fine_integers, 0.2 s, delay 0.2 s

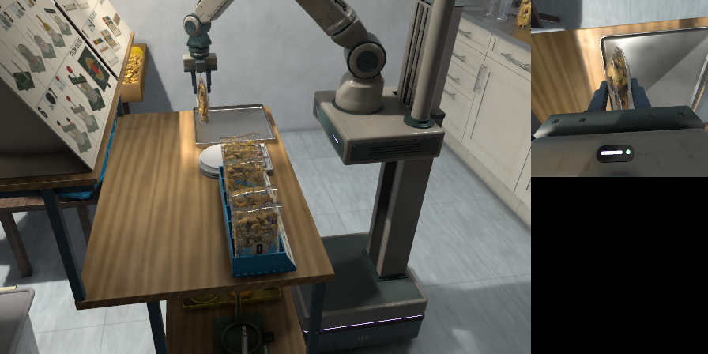R 542 -233 117, -1 0 -100, -100 1 1, 36. Base. Camera 601 1286 747, -16 -82 -55, -98 18 1
54184,-23338,11723,22108,-22313,-116,3574,0,0,0

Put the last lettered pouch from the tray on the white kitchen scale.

54085,-22881,14650,22132,-22242,-71,3151,4,0,0
